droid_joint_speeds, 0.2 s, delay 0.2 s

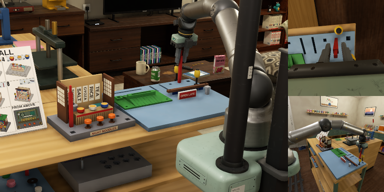R joints 26 60 15 47 -11 64 -16, 737 -243 123, 17 0 -98, 0 -100 0, 28. Torso joints 578. Base. Camera -898 950 701, 80 -49 -35, -51 -86 4

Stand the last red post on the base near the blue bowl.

[0.00, 0.00, 0.00, 0.00, 0.00, 0.00, 0.00, 1.00, 0.000, 0.000, 0.000, 0.00]
